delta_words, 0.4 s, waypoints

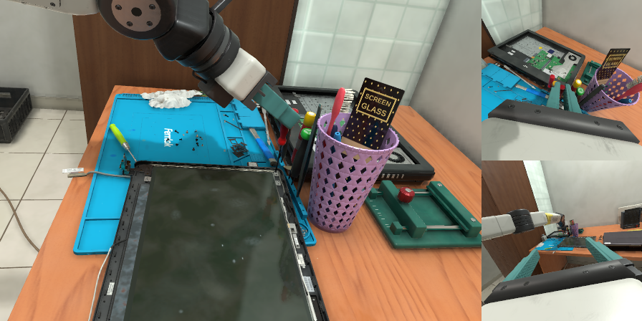R -541 87 94, 83 7 55, 55 -1 -84, 110. L 93 229 492, 70 62 35, 44 0 -90, 11. Camera 343, 6 54 84, 99 -12 0

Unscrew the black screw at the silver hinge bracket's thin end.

R right 0 tipaway 0 L up 6 near 1 cw 7 close 11
